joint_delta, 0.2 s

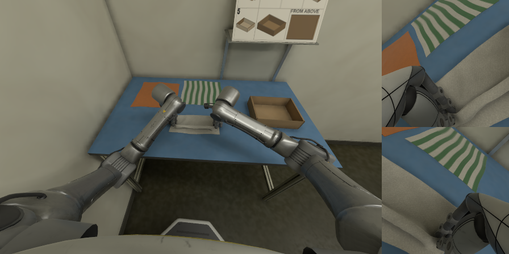R joints 47 28 -52 97 36 -90 62, 649 -89 823, -29 0 -96, 96 0 -29, 0, tips 17 42 133, 26 54 136, 6 53 135, -11 51 131. L joints 34 14 -25 95 17 -100 36, 649 148 821, -29 0 -96, -96 0 29, 0, tips 16 -36 133, 25 -50 134, 8 -49 134, -11 -51 131. Torso joints 721. Base. Head 5 50. Camera 133 6 1415, 64 6 -77, 9 -100 0

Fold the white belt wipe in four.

R497501499504494503502500t504533483i492476488m499489493r500501500 L497501500505497501501500t504467485i494519490m497508495 B500500500
